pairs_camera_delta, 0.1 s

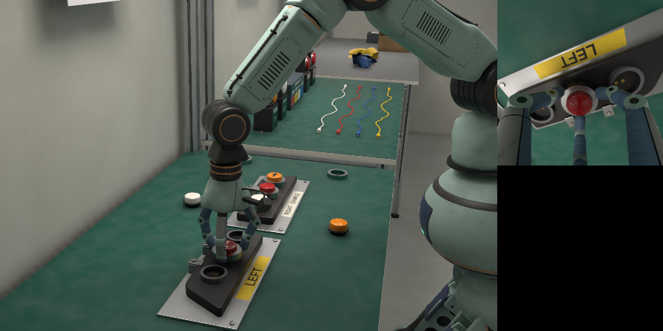R -43 159 1072, -1 94 34, -92 12 -36, 52, tips 0 -35 146, 28 18 146, -29 16 146. Base. Camera 1368, 1 -94 -34

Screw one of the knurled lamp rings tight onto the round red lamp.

position x=+3 y=+0 z=-1 rotation rx=-0.4 ry=+25.4 rz=+9.3 grip=-15 thumb thumb_x=+0 thumb_y=+13 thumb_z=-4 index index_x=-15 index_y=-11 index_z=-6 middle middle_x=+18 middle_y=-9 middle_z=-7 | base forward=+0 left=+0 turn_left=+0.0
